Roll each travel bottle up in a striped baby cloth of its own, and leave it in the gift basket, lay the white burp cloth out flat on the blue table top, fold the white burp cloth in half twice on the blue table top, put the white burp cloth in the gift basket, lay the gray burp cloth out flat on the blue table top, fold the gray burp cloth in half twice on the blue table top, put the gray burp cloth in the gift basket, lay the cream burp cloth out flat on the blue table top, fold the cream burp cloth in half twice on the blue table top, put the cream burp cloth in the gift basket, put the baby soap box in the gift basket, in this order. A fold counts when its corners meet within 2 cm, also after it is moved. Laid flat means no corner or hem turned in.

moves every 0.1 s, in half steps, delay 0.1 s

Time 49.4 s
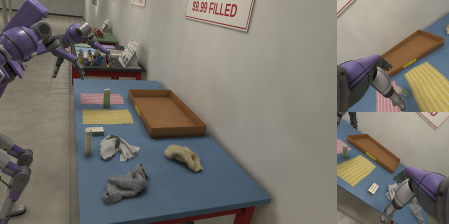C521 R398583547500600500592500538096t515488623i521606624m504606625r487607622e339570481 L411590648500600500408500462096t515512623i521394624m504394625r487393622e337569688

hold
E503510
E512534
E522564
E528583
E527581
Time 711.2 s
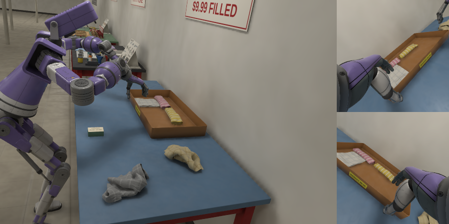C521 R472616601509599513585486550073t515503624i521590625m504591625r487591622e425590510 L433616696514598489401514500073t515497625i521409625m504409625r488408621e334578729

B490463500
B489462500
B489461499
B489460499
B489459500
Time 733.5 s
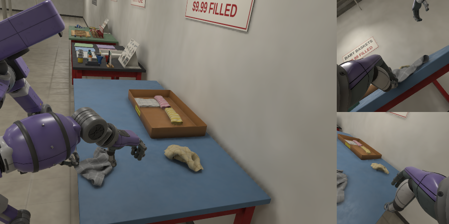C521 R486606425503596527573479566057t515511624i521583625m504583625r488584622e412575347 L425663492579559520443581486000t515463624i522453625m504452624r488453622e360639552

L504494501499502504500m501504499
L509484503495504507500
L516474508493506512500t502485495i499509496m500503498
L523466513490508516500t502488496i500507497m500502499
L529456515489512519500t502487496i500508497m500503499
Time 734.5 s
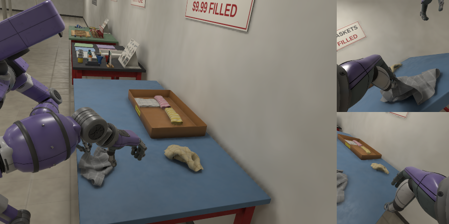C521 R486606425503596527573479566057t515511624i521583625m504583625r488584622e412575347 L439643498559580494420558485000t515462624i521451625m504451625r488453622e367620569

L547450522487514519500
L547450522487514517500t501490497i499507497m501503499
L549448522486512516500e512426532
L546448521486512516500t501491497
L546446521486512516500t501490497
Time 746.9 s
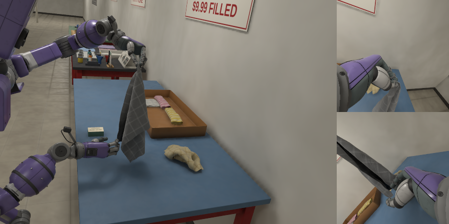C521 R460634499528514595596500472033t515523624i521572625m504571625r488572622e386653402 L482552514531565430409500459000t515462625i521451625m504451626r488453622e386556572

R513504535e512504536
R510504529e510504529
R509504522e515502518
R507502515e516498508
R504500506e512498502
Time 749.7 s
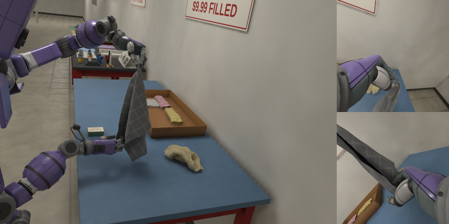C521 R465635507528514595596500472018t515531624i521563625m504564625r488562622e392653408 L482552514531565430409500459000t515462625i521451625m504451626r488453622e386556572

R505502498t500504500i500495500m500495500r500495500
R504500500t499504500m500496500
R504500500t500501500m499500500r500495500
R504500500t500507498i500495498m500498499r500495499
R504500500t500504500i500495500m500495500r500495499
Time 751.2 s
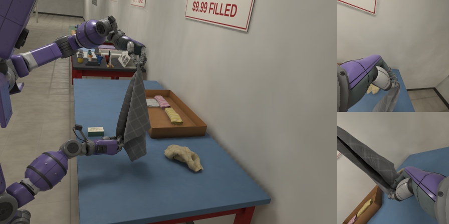C521 R467635507528514595596500472000t515539625i521551626m504550625r488547622e393653408 L482552514531565430409500459000t515462625i521451625m504451626r488453622e386556572

hold
hold
Rt502521492
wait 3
R504492495498498499500 L498504506
R507484488494496500500e536488473 L496510511498502499500
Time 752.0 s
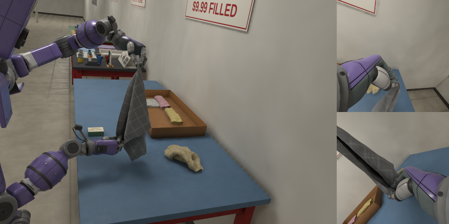C521 R467635507528514595596500472000t515539625i521551626m504550625r488547622e394653407 L482552514531565430409500459000t515462625i521451625m504451626r488453622e386556572

R511474481489492500500 L494516517498506499500
R513466475487488501500 L491522520498506499500
R517456472485482501500 L488528527497508497500
R517450470481480499500 L484534531496508499500
R518446468480480501500 L484536532496508499500
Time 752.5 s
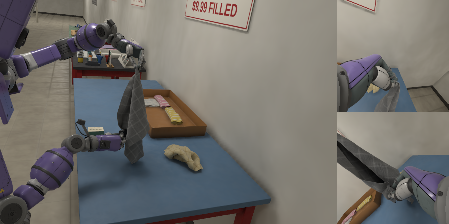C521 R470625500516527595599498484000t515539625i521551626m504550625r488547621e412643394 L479558520528562427407500464000t515462625i521451625m504451626r488453622e381562576

R518444468480480501500e587422443 L484536532494508498500e470526519
R519444471479480499500e579416448 L483538530494508498500
R519442471479480499500e570412453 L483542530494508500500
R519446473479482499500e557414461 L483542530494508500500
R519446473478482496500 L483542530494508500500
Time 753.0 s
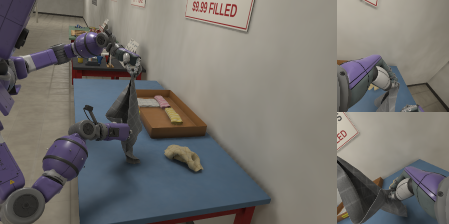C521 R474612493501543591600496501000t515539625i521551626m504550625r488547621e432622382 L475567527524559423405500470000t515462625i521451625m504451625r488453622e373570581

R520444473477482494500 L481544529494506498500
R520442475477482494500 L480544527492506497500
R516442478476482491500 L480546527492506497500
R517440483476484491500 L481546529492506499500t501491497
R514440490476484491500 L480546527492506499500t501493498i500504499m500500499r500497500
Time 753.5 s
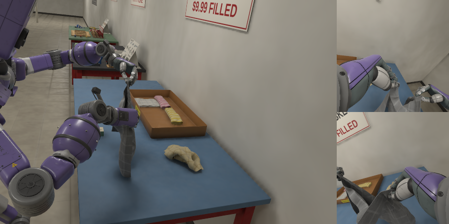C521 R479598486491561579598491518000t515539625i521551626m504550625r488547621e441603378 L469579534521553418403500476000t515462625i521451625m504451625r488453622e365578584

R509440499476486491500 L480544525490506498500t500496499i500499500m500497500r500494500
R507442505478486490500 L483540524492506497500t500504499i500490500m500490500r500490500
R504446506479488488500 L483536524494506498500t500499500i500495500m500495500r500494500
R504446508479488488500 L484532520494506500500t501505500i500490499m500492500r500492500
R501448509481490489500 L485530518494504500500t500502500i500496500m500497500r500496500
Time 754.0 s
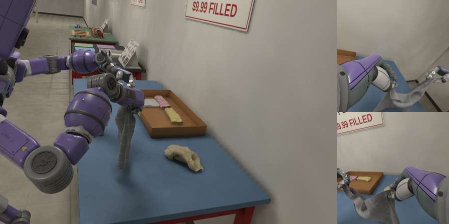C521 R481584485489577563594487532000t515540625i521551626m504550625r488547621e449591386 L464589540517547413402500481004t515463624i521444625m504444625r488444622e359585585

R502450511481490487500 L485532518494504500500t500507500i500492500m500492500r500492500
R502450511481490487500 L483534517494504500500t500502500i500498501m500498500r500497500
R501448513481490487500 L484536515492504499500t500507500i500494500m500494500r500493500
R501444513483492487500 L486542516492504497500t500503500i500498500m500498500r500498500e485518499
R501444515483494487500 L484550515490504498500t500507500i500493500m500493500r500493500e488520498
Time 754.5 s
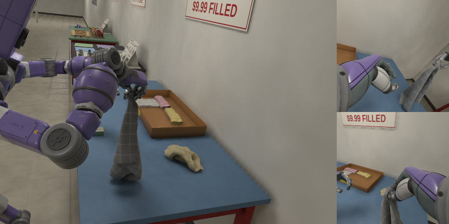C521 R481570488494588548589483543000t515540625i521551626m504550625r488547621e454579396 L460598545514541410401500485019t515470624i521436625m504436625r488435622e355589585

R502444518483494487500 L484556513487504500500t500502500i500498500m500498500r500498500e491524497
R501444520485494488500 L483560511485504499500t500506500i500494500m500494500r500494500
R499450519487494489500 L486560510486504497500t500502500i500499500m500498500r500498500
R498456516491496490500 L486554508486502497500t500507500i500494500m500493500r500494500e493544489
R500464513492498493500 L490548505487502500500m500495500e494544487
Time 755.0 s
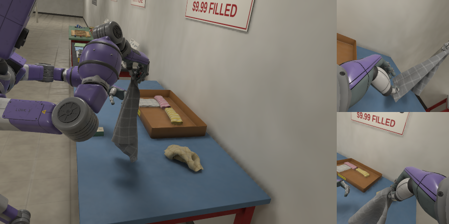C521 R482557492501594535584480550000t515540625i521551626m504550625r488547621e456566407 L456612548511530405401500488031t515476624i521430625m504430625r488429622e352598583

R500472511494498493500 L492536504492502499500e498536489
R502480507495498496500 L495526502494502500500e499526491
R500490504 L497514501
hold
hold
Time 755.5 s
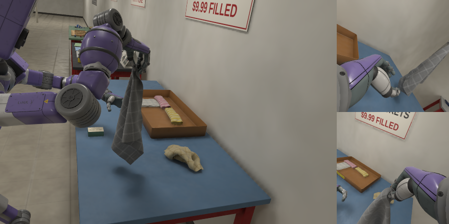C521 R482551494504595531583480552000t515540625i521551626m504550625r488547621e456562410 L454619549510524404401500489041t515481624i521425625m504425625r488425622e352604581

hold
hold
hold
hold
hold
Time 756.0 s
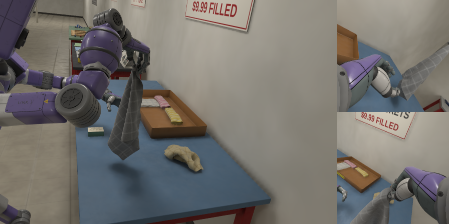C521 R482551494504595531583480552000t515540625i521551626m504551625r488547621e456562410 L454619548510524404401500489041t515481624i521425625m504425625r488425622e352604581

hold
hold
hold
hold
hold
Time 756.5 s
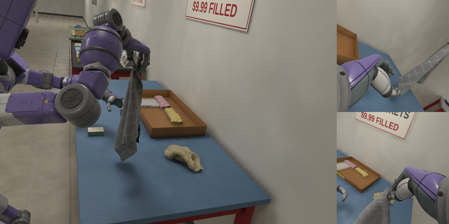C521 R482551494504595531583480552000t515540625i521551626m504551625r488547621e456562410 L454619548510524404401500489041t515481624i521425625m504425625r488425622e352604581

hold
hold
hold
hold
hold
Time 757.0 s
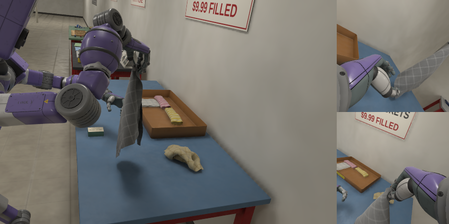C521 R482551494504595531583480552000t515540625i521551626m504551625r488547621e456562410 L454619548510524404401500489041t515481624i521425625m504425625r488425622e352604581

hold
hold
hold
hold
hold
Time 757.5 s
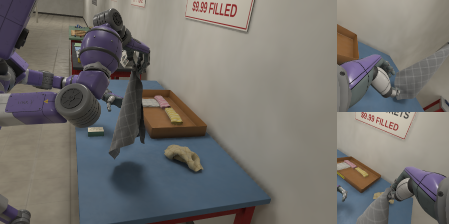C521 R482551494504595531583480552000t515540625i521551626m504551625r488547621e456562410 L454619548510524404401500489041t515481624i521425625m504425625r488425622e352604581

hold
hold
hold
hold
hold
